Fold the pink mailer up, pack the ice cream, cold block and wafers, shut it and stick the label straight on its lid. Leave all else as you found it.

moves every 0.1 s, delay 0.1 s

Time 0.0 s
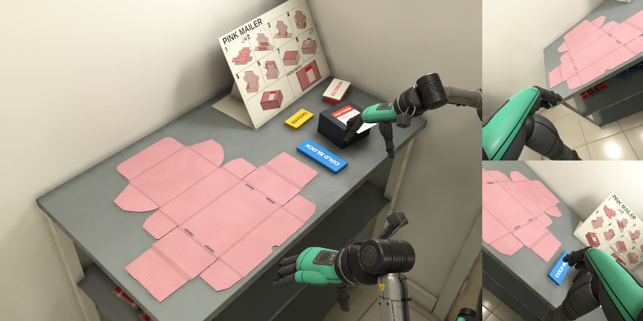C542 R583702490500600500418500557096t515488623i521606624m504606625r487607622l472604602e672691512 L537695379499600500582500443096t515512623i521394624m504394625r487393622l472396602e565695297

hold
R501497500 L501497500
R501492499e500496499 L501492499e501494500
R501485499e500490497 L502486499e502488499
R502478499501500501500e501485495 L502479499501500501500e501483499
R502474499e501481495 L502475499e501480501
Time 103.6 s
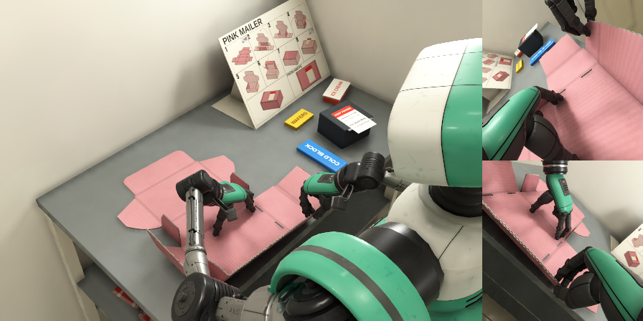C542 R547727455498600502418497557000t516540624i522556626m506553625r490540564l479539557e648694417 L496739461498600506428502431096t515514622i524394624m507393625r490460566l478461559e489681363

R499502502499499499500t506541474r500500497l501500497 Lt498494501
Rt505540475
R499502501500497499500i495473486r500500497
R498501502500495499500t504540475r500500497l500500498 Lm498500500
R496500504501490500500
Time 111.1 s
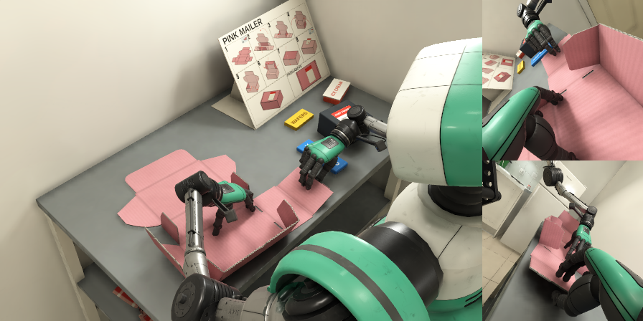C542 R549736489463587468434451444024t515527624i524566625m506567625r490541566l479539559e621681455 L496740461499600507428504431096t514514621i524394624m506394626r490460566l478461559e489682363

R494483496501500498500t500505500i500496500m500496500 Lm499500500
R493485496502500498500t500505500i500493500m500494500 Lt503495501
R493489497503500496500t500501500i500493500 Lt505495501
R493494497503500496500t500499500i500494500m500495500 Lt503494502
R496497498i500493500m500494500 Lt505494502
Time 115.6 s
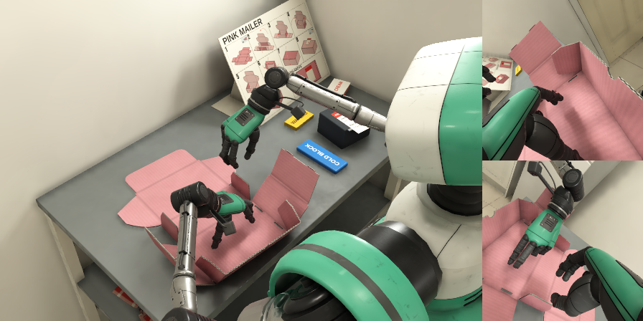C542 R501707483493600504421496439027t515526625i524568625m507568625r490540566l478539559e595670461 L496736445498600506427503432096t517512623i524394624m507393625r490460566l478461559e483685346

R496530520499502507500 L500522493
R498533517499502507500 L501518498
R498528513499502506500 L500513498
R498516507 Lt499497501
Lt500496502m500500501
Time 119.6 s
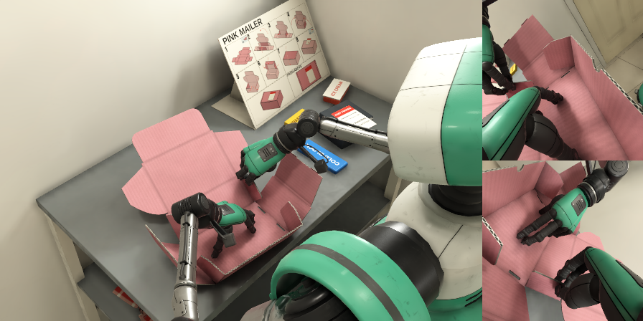C542 R510722477470587540419498442000t514539624i522552625m502552624r490543555l478541551e623683453 L496740443498600506426503433096t515512623i524394624m508392625r490460566l478461559e484686345

R510506480510503502500t503527487m503487493 Lm496507501
R510509482505502499500
R511511485 Lt500487503m496508501
R510513487i498488494
R507512492 Lm498507502
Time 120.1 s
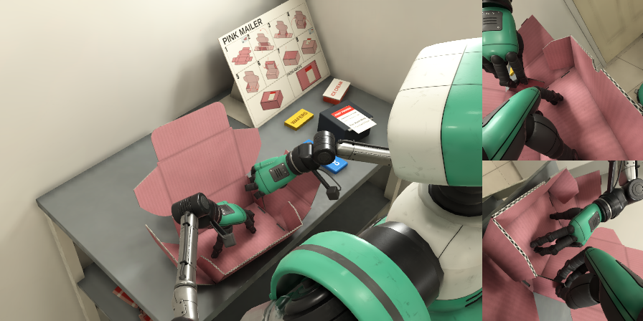C542 R515724469469581550417502444000t512540624i522552625m501551624r490543555l478541551e631685449 L497739443498600506426502433096t515513623i524394624m505393625r490460566l478461559e484686345

R503509497 Lt500486503
hold
hold
R502509499 L495506496
R504512497t505526488i497486494 L492498494t500484503i500503501m500507501
R505514495 L492490493t500486501i500508501m501509500
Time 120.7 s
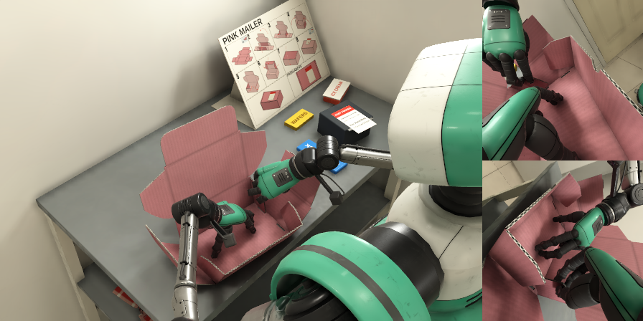C542 R516725467468581549417501444000t512540624i523553625m502551623r490543555l478541551e633685448 L496739443497600505426502433096t515508624i524394624m504396626r490460566l478461559e483686344

R505515495 L495483495t500488500i500511501m502509499
R504513498 L495478496501500498500t500493499i500512500m501510499
L496477497t500491500i500511500m501511500
R502509502 L496478498501499497500t500488500i500511500m500512500e491493495
Ri498484492 L497478498t500486500i500511500m500512500
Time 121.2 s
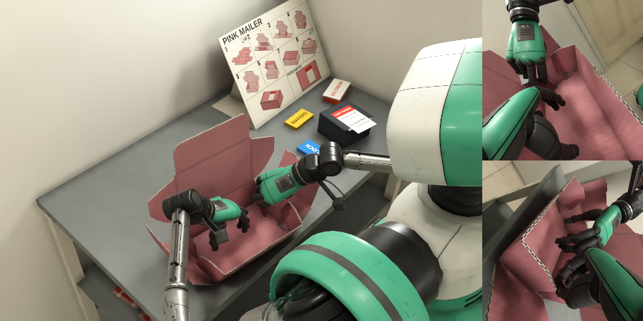C542 R517727465468581549417501444000t512540623i522553625m502551623r490543555l478541551e634685447 L493730440499600506426504433064t515490625i524411626m506411625r490460566l478461559e479683341

L496478498501499497500i500511500m500512500
L497478498501500497500t500491500i500511500m500512500
Ri494485492m503490495 L497479496501500497500t500498500i500511500m500507500
L496480494501499497500t500498500i500506500m500505500
L493482492501499497500t500497499i500503499m500503499
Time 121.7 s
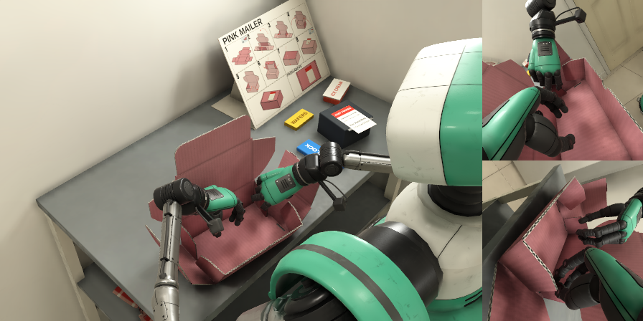C542 R518727465469581549417501445000t513538624i527551624m502549623r490543555l478541551e634685447 L492719438504600509427509432034t515477625i524428626m506428625r490460566l478461559e476681338

Rt505529487i493485492m503492496 L491485489500499497500t501485496i499506498m500508497r500499498l501500498
L490489485501500497500t500498500i500502500m500501500r500499500l501500500
Rm502493497 L489494482501500497500t501491498i499506499m500504499r500500499l501500499
Ri498486494m499496499 L488498482501499497500t500507502i501498501m500498502r500500501l500500501
Ri500487494m499497499 L488501482500499497500
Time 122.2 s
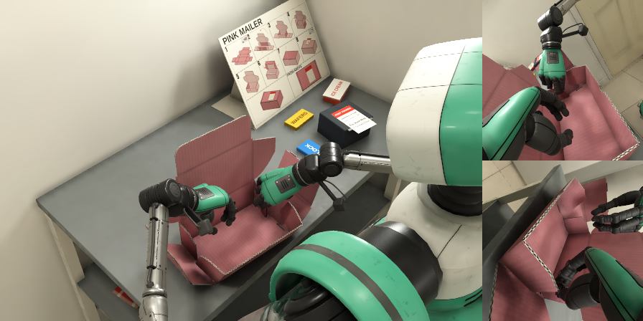C542 R518728465469581549417502445000t512539624i520552624m507551624r490543555l478541551e634685447 L488712431509599511429514431020t515469623i523434625m506433624r490460565l479461559e474680330

Rm499495498 L488502481501499497500r500500501
Ri500485493m499492496 L488503481501500497500i500499500m500499500
Ri497483492 L488503481
L488503483
Rt505527487i494482491 L492503489
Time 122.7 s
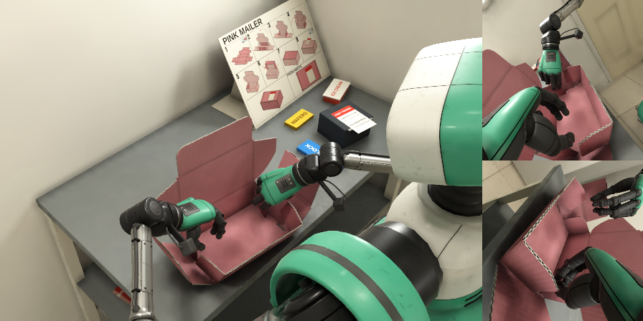C542 R518728465469581549417501445000t514540624i527553625m506551625r490543555l478541551e634685447 L483713421512598513430518431029t515475625i524431625m506431625r490460566l479461559e474678320

hold
hold
Rt507527487i496485492m500490495
hold
L500500500
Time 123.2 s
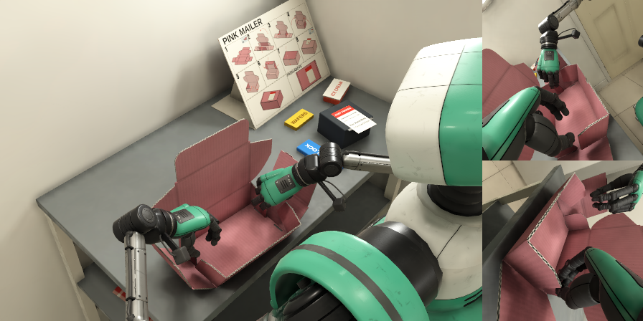C542 R518728465469581549417501444000t513540624i526551624m507552625r490543555l478541551e634685447 L481714419512598512430518431029t515475625i524431625m506431625r490460566l479461559e474678319

Ri492483491m499492496
hold
L500504498500499500500t500499500i500501500m500501500
Rt507527487i497485493m498492497 L500515493500496500500
Rt508527487i498486493 L501524490500495500500t500496500i500503500m500504500
